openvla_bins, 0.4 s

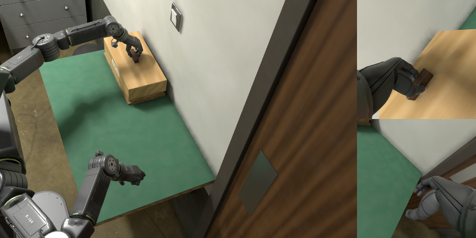R -174 223 1320, -11 62 78, 91 -26 33, 45, tips 13 11 104, 20 68 105, 5 68 106, -8 34 55, -18 33 50. L -213 -309 1766, -6 60 80, -99 9 -14, 18, tips 13 -23 105, 17 -55 105, 3 -52 105, -10 -48 102, -23 -49 92. Base. Camera 1335, 11 -62 -78

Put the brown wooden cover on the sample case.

128 128 128 128 128 128 143 128 128 128 128 128 128 128 128 128 128 128 128 128 128 128 127 133 133 128 128 128 8 128 128 128 128 128 128 128 128 128 128 128 128 128 128 128 128 128 128
